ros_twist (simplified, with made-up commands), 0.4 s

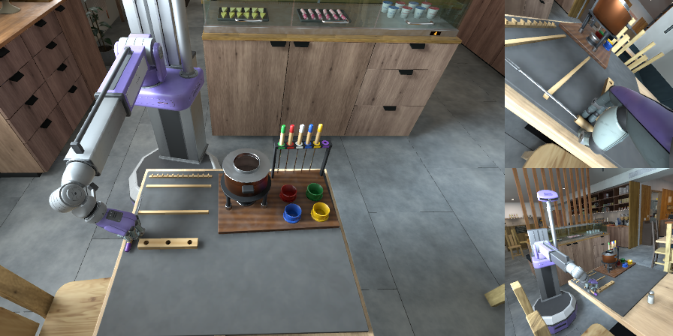R 744 231 27, 4 1 -100, -21 98 0, 21, tips 15 30 122, 24 65 123, 6 66 124, -8 32 79, -18 32 70. Base. Camera 1148 677 841, -68 -10 -72, -18 98 3

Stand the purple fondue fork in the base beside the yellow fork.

twist: {linear: {x: 0.000, y: 0.000, z: 0.000}, angular: {x: 0.00, y: 0.00, z: 0.00}}
gripper: {position: 0.015}
thumb: {thumb_x: 0.000, thumb_y: -0.004, thumb_z: 0.000}
index: {index_x: 0.000, index_y: -0.008, index_z: -0.002}
middle: {middle_x: 0.000, middle_y: -0.014, middle_z: -0.001}
ring: {ring_x: 0.000, ring_y: 0.000, ring_z: 0.000}
little: {little_x: 0.000, little_y: 0.000, little_z: 0.000}
cmd_vel: {linear: {x: 0.000, y: 0.000}, angular: {z: 0.000}}
